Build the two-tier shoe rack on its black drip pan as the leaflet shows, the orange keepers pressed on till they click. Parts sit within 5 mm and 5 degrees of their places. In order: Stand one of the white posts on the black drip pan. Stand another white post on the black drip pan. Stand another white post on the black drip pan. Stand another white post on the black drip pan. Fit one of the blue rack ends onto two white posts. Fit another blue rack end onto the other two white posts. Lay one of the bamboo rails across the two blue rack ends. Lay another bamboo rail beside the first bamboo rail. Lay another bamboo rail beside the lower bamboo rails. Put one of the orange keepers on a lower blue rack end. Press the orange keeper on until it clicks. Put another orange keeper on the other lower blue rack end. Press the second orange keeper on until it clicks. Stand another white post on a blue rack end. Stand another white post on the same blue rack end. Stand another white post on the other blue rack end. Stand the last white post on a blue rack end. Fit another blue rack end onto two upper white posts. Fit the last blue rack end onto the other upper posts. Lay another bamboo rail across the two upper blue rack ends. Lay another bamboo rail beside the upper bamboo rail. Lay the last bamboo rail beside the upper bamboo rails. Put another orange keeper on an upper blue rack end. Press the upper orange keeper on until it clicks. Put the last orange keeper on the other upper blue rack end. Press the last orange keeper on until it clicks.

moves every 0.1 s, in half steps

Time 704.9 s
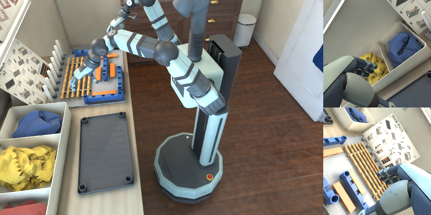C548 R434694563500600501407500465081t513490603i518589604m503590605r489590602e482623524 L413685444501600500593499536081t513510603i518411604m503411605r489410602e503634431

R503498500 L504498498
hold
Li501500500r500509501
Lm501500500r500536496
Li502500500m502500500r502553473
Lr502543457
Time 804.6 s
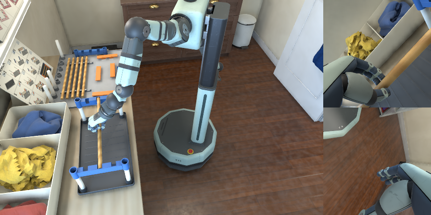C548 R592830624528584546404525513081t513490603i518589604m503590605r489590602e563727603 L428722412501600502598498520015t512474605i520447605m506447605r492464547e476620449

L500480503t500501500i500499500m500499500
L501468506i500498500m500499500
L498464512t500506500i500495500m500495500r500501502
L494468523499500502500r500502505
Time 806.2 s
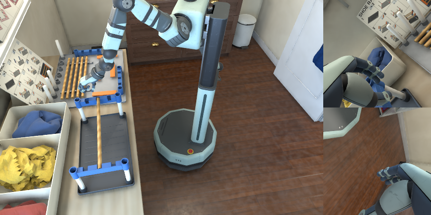C548 R592830624528584546404525513081t513490603i518589604m503590605r489590602e563727603 L405716468488599499598512518025t512479604i520442605m506442606r492466556e462607482

L464534600499502507500
L464536600499502507500
L464536600499500507500
L465536601498500509500
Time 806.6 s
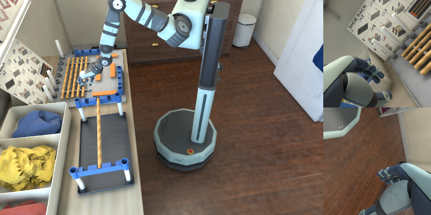C548 R592830624528584546404525513081t513490603i518589604m503590605r489590602e563727603 L397724488483599498597517517025t512479604i520442605m506442606r492466556e453615497

L467536600498502509500
L467536600499502507500
L465536598499500507500
L464536597498500509500
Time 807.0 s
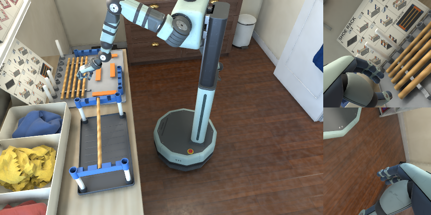C548 R592830625528584546404525513081t513490603i518589604m503590605r489590602e563727602 L388733511477597497596523516025t512479604i520442605m506442606r492466556e448625512

L465538598496500507500
L465538598498502506500
L465536598499502507500
L465536596498500509500
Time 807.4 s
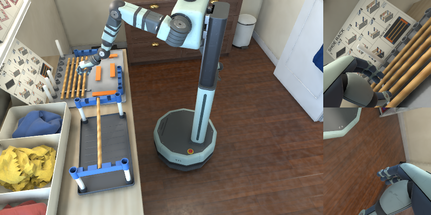C548 R592830625528584546404525513081t513490603i518589604m503590605r489590602e563726602 L380741532472596495595528515025t512479604i520442605m506442606r492466556e447638525

L469534591498500509500
L471532585499502507500
L478524565501502506500
L484516544
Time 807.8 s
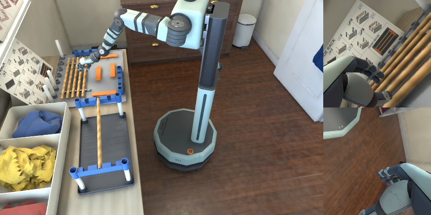C548 R592830625528584546404525513081t513490603i518589604m503590605r489590602e563726602 L375747547469595495594532514025t512479604i520442605m506442606r492466556e449653535

L491506521500500503500
hold
hold
hold
hold
